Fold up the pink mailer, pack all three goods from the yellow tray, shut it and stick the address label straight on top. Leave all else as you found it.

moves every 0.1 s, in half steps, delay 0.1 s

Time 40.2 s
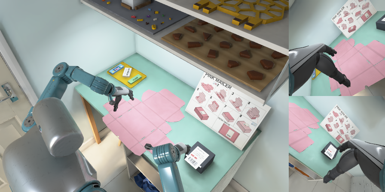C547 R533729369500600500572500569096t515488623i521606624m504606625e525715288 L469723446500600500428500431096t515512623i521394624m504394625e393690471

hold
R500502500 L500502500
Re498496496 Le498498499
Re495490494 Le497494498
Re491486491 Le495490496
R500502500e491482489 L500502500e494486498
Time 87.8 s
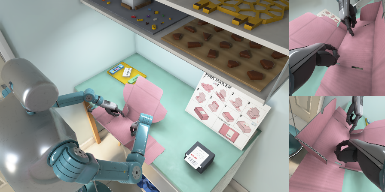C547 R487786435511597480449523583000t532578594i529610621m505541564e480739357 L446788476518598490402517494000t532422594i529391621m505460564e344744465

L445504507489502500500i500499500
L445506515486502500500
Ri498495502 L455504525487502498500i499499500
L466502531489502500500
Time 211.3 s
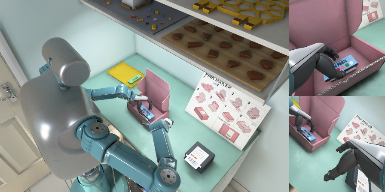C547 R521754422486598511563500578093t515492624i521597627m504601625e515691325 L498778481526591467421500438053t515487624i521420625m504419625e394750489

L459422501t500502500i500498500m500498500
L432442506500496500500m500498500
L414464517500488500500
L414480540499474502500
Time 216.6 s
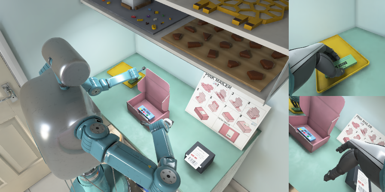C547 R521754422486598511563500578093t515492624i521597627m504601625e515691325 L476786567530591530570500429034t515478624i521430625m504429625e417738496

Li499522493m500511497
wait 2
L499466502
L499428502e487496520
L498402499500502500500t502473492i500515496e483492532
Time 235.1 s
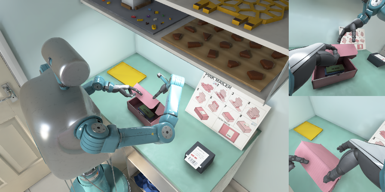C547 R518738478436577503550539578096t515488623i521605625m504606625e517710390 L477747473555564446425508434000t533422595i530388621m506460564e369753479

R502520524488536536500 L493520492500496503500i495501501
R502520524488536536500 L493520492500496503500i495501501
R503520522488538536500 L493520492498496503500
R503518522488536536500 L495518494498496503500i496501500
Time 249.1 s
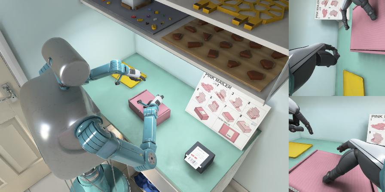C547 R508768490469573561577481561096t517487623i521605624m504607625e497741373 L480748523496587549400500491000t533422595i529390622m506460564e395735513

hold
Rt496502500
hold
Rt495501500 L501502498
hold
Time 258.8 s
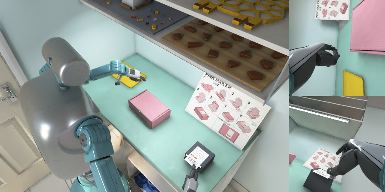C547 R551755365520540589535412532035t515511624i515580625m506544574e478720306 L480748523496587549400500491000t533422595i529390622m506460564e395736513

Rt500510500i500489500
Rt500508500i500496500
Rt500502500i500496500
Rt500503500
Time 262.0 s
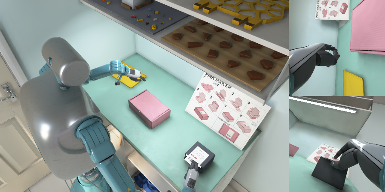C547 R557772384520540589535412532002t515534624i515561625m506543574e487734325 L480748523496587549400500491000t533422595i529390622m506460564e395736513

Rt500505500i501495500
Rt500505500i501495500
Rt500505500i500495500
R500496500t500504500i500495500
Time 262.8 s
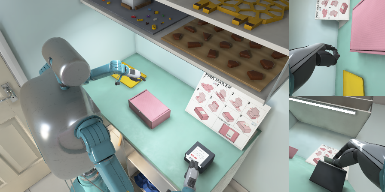C547 R556767383520540589535412532000t515542624i516553625m506543573e485732321 L480748523496587549400500491000t533422595i529390622m506460564e395736513

R471426472t501510497m500500497
R468420470m500500497
R471428475m500500497
R479446481m500500497
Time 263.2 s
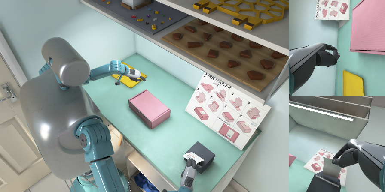C547 R550751377520541589535412532000t515543624i517553625m506544570e478721307 L480748523496587549400500491000t533422595i529390622m506460564e395736513

R489472491
Rm500500497
R500500500
Rm500500497
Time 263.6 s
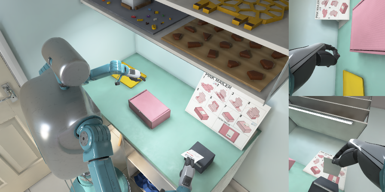C547 R548746375520540589535412532000t515543624i517553625m506544566e475716303 L480748523496587549400500491000t533422595i529390622m506460564e395736513

hold
Rm500501498
R498500499
hold
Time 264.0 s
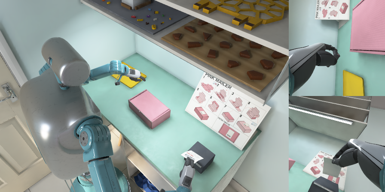C547 R548746375520540589535412532000t515543624i517553625m506544564e475716303 L480748523496587549400500491000t533422595i529390622m506460564e395736513

hold
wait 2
Lt499509511i498500501m500502507
Lt496532525i496502501m500496531
Lt490568530i494504502m499473553
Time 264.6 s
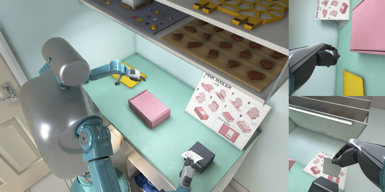C547 R548746375520540589535412532000t515543624i517553625m506545564e475716303 L480748523496587549400500491000t533424597i528390622m506460565e395736513

Lt486576519i494504502m498441552
Lt486558505m499444531
Lt491532497m500463509
Rt501509497 Lt495514497m500480500
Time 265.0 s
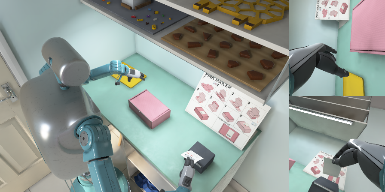C547 R548746375520540589535412532000t515543624i517553625m506545564e475716303 L480748523496587549400500491080t520498626i522393624m504413625e395736513

Rt501508497i502492497
Rt502509496m500500499
R498500506 Lt500494501i500502501m500503500
R486500532i501491497 L504498501499506502500t500488501i500508501m500510499
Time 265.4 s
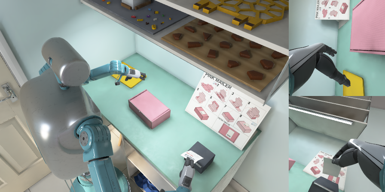C547 R548746375520540589535412532000t515543624i518553625m506545563e475716303 L480748523496587549400500491096t515512623i521394624m504394626e395736513

R471502561501502498500 L508494499497512500500t500484501i500511501m500511500
R459502582 L510492500494516501500t500487500i500513500m500511500
R454500593501502498500 L513492500494518501500t500488500i500511500m500512500
R453500597501502498500 L514492501494520501500t500487500i500512500m500512500
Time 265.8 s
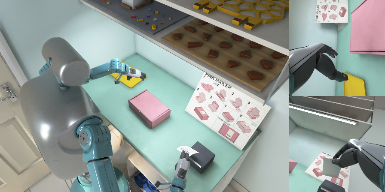C547 R542746387521539590534411531000t516543624i518553625m506545563e472720304 L482747522499588548400499499076t515496624i521406625m504405625e395734514

R453500597501502498500 L514492501494520501500t500485500i500512500m500512500
R453502597501502498500 L514492501494518501500t500487500i500512500m500512500
R451502596 L516490499494518501500t500491500i500512500m500512500
R451502596500502500500 L514492498494520501500t500498500i500507500m500510500
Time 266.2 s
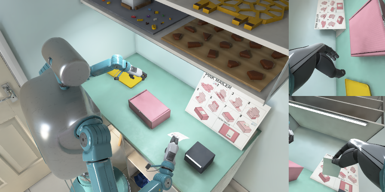C547 R532746408523538590534411529000t516543624i518553625m506545563e468729310 L485746522505590544401499513045t515481624i521421625m504420625e396732516

R453500597501502498500 L514492498494520501500t500498500i500505500m500505500
R452500599 L514494498494520501500m500501500
R452502599501502498500 L516496495494520501500t500490498i500507499m500502499
R452502599 L516500489494520501500t500499500i500502500m500501500
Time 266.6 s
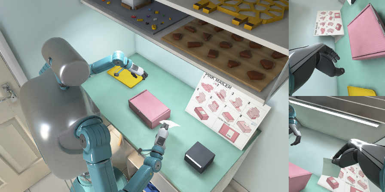C547 R522746429524537590533410528000t516543624i518553625m506545563e464741321 L488744522510591539404499528033t515477625i521429625m504429625e397729518

R452502599 L517502485496520499500t500493498i500506499m500504499
R453502597500502497500 L517506481498518499500t500504501i500498501m500500501
R453502597 L517508478500516500500i500498500
R453502597 L515510477500514500500m500499500
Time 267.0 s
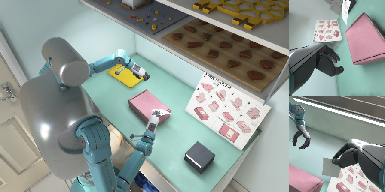C547 R512747450527536589532409527000t516543624i518553625m506545563e458750338 L492744519515592535409500541024t515471623i521434625m504432625e399728518

R453500597501500498500 L514510478500514500500
R453502597501502498500 L513512477500514500500
R455506591 L514512475500514500500
R464520566 L515512477500514500500
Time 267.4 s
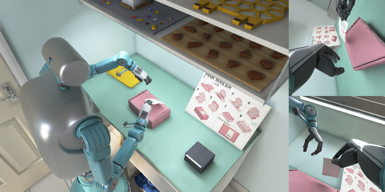C547 R502747471528535589532409526000t516543624i518553625m506545563e451755358 L496747514519592533414499551030t515475625i521431625m504431625e402729517

R478538539500500500500t502509497 L515510477500514500500
R486548515 L514510475498514499500
R491550498 L513510477500514500500
R492548491e500500493 L514510478500514500500
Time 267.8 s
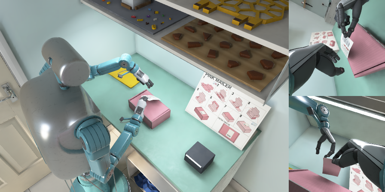C547 R496754481529535589532409526000t516542624i518553625m506545563e446755368 L499749508523592531420500560030t515475625i521431625m504431625e404729516

R490542490e502502491 L514510478500512500500
R490538493 L511508483500510500500
R492534494 L507506488500508500500
R495520496
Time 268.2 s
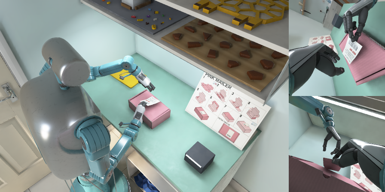C547 R494763479529535589532409526000t516542624i518553625m506545563e445756367 L502751504525592529425499567030t515475625i521431625m504431625e407730514

hold
hold
L500500500
Re515500494
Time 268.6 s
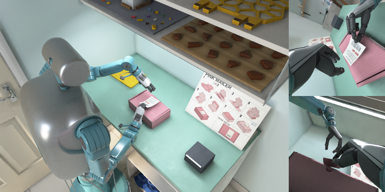C547 R494766479529535589532409526000t516542624i518553625m506545563e445756367 L502752503526592528427499568030t515475625i521431625m504431625e408730514

Re528502486
Re534502486
Re535500487
Re537500488
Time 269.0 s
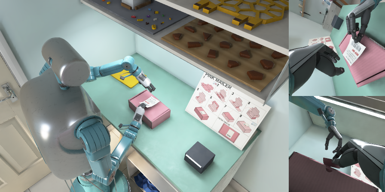C547 R494766479529535589532409526000t516542624i518553625m506545563e450756364 L502752503525592528427499568030t515475625i521431625m504431625e408730514

Rt503509497e539498489
Re540498491
Re543496490
Re546496493
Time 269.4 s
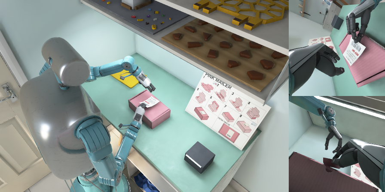C547 R494766479529535589532409526000t516542624i518553625m506545563e458755362 L502751503526592528427499568030t515475625i521431625m504431625e408729514

Re548492494
R498500499502500501500e542492497
R495500496505504504500e516498499
R492502494508508506500e489504504
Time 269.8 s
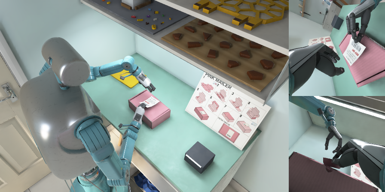C547 R494766479528535589532409525000t516542624i518553625m506545563e467754360 L502751503526592528427499568030t515475625i521431625m504431625e408729514

R490502493510510507500e476504505
R492502494508510506500e479504504
Re488502503
R498500499
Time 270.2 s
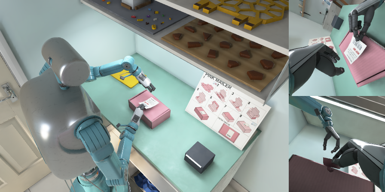C547 R492766477533531589537409518000t516542624i518553625m506545563e464755361 L502751503526592528427499568030t515475625i521431625m504431625e408729514

hold
hold
L515520481
L530538465497500500500
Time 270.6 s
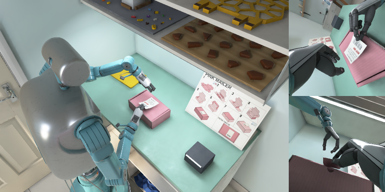C547 R492766477533531589538409517000t516542624i518553625m506545563e463755361 L502751503526592528427499568030t515475625i521431625m504431625e408729514

L537548455
L535550458
L521550473
L509546489
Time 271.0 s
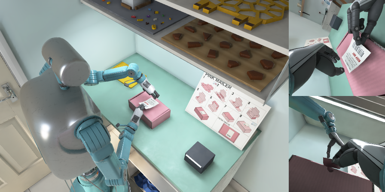C547 R492766477533531589538409517000t516542624i518553625m506545563e463755361 L509761495525593527427500568030t515475625i521431625m504431625e413733508

L502540497
L500530497
L494502495
L486484492
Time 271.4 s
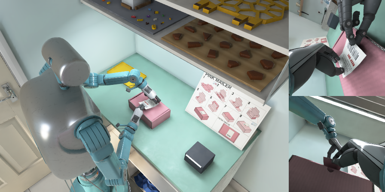C547 R492766477533531589538409517000t516542624i518553625m506545563e463755361 L510769493526593527427501568029t515475625i521432625m504431625e412735505

L481486485i501499501
L475500480
L481518485
L494528495
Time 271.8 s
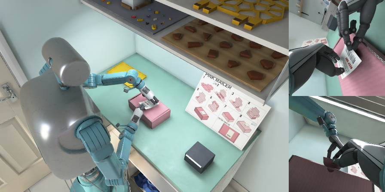C547 R492766477533531589538409517000t516542624i518553625m506545563e463755361 L506767490526593527427500568030t515476625i521430626m504431625e409736505

L500522500
Li500499500
hold
Li501497501
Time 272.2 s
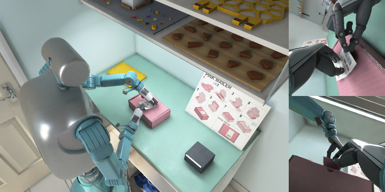C547 R492766477533531589538409517000t516542624i518553625m506545563e463755361 L506769489527592527427502568029t515476625i520433625m504431625e408737505

Rt502507498i500493498 Li501497501
R502496501t501502499i500498499
R502494501t500499500i500501500 Li502496501
R502496501t500499500
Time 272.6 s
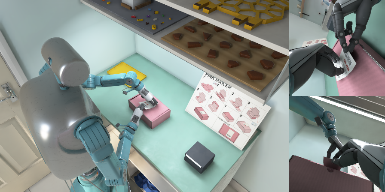C547 R492765477533531589538409517000t516542624i517553625m506545563e463755361 L506769489527592527427502568029t515476625i520432625m504431625e408737505

Rt500498500i500502500
Rt500498500i500503500 Li502496501
R498500499t500493500i499506500m500500502 Li502495501
R490500493t500492500i499506500 Lt501500499
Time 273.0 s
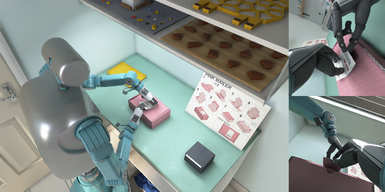C547 R492765477533531589538409517000t516540624i517555625m506545563e463755361 L506769489527592527427502568029t515476625i521432625m504431625e408737505

R483500487t500492500m500499507 Li501495502
R475500483t501495499i499502500m500499504 Li501495502
R470498480m500497505
R466500472t503501500m500498504 Lt500496500i500499500m500501500
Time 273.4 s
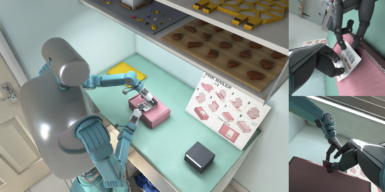C547 R489765475533531589538409517007t513530624i516561625m506544568e461755359 L506769489527593526427502568029t516476624i522433625m504431625e408737505

R466502472t500502500 Lt500492499i499502499m500502499
R465502473t500503501 Li499503499
R468500476m500501502 L498516506t499503501i500498501m500499501
R481500485 Lt499507502i501497502m500498501
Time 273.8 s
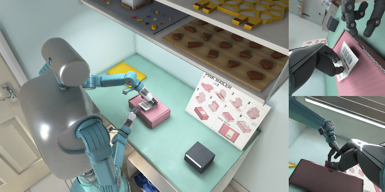C547 R482765469533531589538409517005t515531624i516561625m506542572e457755352 L506769489527593526427502568022t516470623i520433624m504432624e408737505

Lt499507501i501496502
Rm500501501 Lt500505501i501496502
Rm500501501 Lt500503500
Lt500501500i501495501
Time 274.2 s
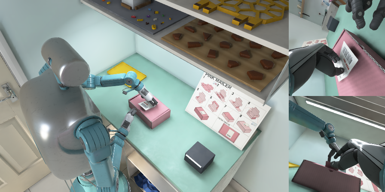C547 R479765467533531589538409517004t515532625i516561625m506543573e455754351 L506769489527593526427502568030t515476624i521433625m504431625e408737505

L498518506502500504500t500499500i501495501
hold
R503502502 L499516504i501495502
hold
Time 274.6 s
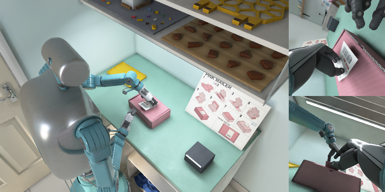C547 R479765467533531589538409517005t515532625i516561625m506543574e455754351 L506769489527593526427502568030t515476625i521432625m504431625e408737505

Li501495502
L499518504i501494501
hold
R511494489t500495500i499506500 L498508503
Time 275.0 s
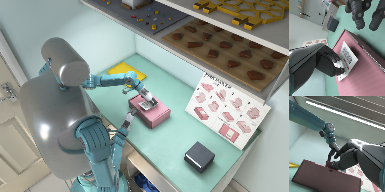C547 R479765467533531589538409517005t515532625i516561625m506543574e455754351 L506769489527593526427502568030t515476625i521432626m504431625e408737505

R529484462t500489500i499511500 L496490502i502494501
R546476437t500484500i499516500e533480434 L490480493
R555470421t500486499i500514500 L479478481i501500500
R557466416 L474494478i499503499
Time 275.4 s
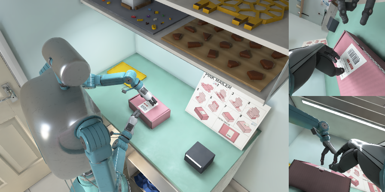C547 R486761457533531589538409518023t515520625i515573625m506543574e459752343 L504766488526593527427500568033t515476625i523426626m504431625e408737506

R559466417t500496500 L481512485i498504499
R556468424 L490526493
R546474437 L497528498
R530482458 L498514499i500501500
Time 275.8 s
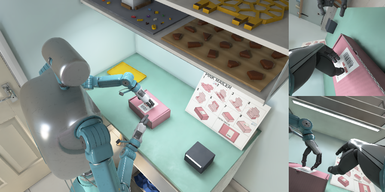C547 R498754440533531589538409518032t515514625i515579625m506543574e467743326 L501769485526593527427500568031t515476625i521430625m504431625e405739505

L496490499
R504500498 L486480492
L475480480
L470496477
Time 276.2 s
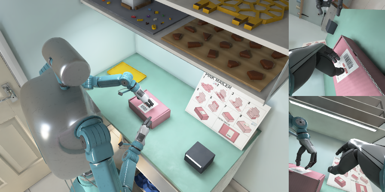C547 R501752437533531589538409517032t515514625i515579625m506543574e470739321 L499766484526593527427500568031t515476625i521431625m504431625e404739505

L476510482
L486522489
L496528495
L500524497
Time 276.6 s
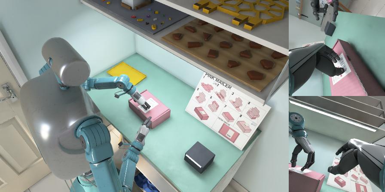C547 R501752437533531589538409517032t515514625i515579625m506543574e470739321 L494769480525593527427500568031t515476625i521431625m504431625e400741504

L497518500
Li501497501
hold
hold
L499496504i502496501
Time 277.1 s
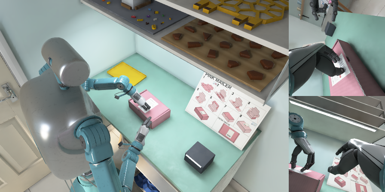C547 R501753436533531589538409517032t515514625i515579625m506543574e470739322 L494769480527593527427502568029t515476625i520433625m504431625e399741504

L504480508i502495501
L527476521
L546482535i500501500
L557490547i499502500
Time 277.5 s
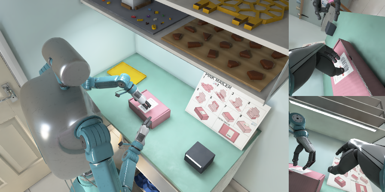C547 R501752437533531589538409517032t515514625i515579625m506543574e470739322 L496766482525593527427500568032t515476625i522429626m504431625e402740505

L557496547
L543506536
L529514522
L513522510
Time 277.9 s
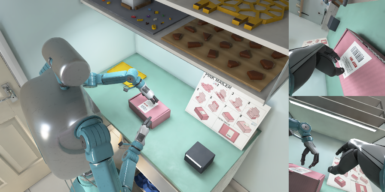C547 R501753437533531589538409517032t515514625i515579625m506543574e470739321 L508766491525593527427500568031t515476625i521430626m504431625e411735506

L503526502
L499520502
hold
hold
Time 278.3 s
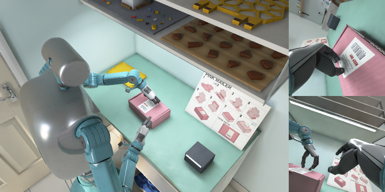C547 R501752436533531589538409517032t515514625i515579625m506543574e470739322 L510769492526593527427501568030t515476625i521432625m504431625e412735506

L498490503
L492468507t500502500i501495501m500498500e502496504
L484450518503492500500t500508500i501491500m500492500
L468448531503484500500t500513500i500487500m500487500
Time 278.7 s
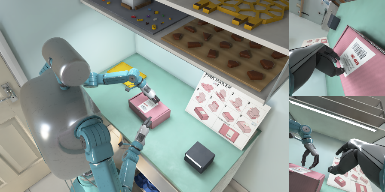C547 R501753437533531589538409517032t515514625i515579625m506543574e470739322 L509766493526593527427500568031t515476625i521430626m504430625e412734506

L452454549504478498500t500513500i500488500m500488500
L441458560504472498500m500492500
L434460566504470498500
L434458566504470498500
